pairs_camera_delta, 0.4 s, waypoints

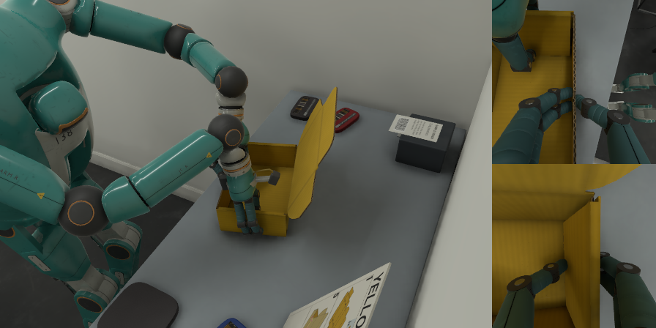R 22 130 954, 26 82 51, -17 56 -81, 20, tips 0 -17 143, 12 21 146, -12 20 145. L -40 40 1031, -3 97 25, -97 -9 23, 0, tips 0 6 143, 12 -8 145, -12 -7 145. Base. Camera 759, -8 -74 -67

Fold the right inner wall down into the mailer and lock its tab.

R: position x=+0 y=+1 z=+3 rotation rx=+0.1 ry=+0.0 rz=-0.1 grip=-20 thumb thumb_x=+0 thumb_y=+20 thumb_z=-9 index index_x=+0 index_y=-22 index_z=-8 middle middle_x=+0 middle_y=-19 middle_z=-7 | L: position x=+1 y=+4 z=+4 rotation rx=+0.4 ry=-0.3 rz=+0.2 thumb thumb_x=+0 thumb_y=-19 thumb_z=-11 index index_x=+0 index_y=+17 index_z=-8 middle middle_x=+0 middle_y=+17 middle_z=-8 | base forward=+1 left=+1 turn_left=+0.0
